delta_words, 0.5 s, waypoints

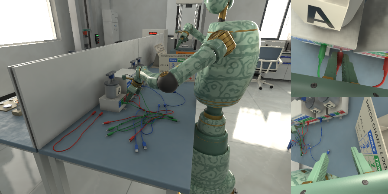R 290 186 1567, -51 75 -41, 2 49 87, 50. L -110 447 982, -44 89 14, 30 0 95, 12. Base. Camera 499, 0 40 92, 100 -1 0

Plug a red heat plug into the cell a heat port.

R right 0 L left 11 down 1 away 3 tipaway 0 close 12 B500500500
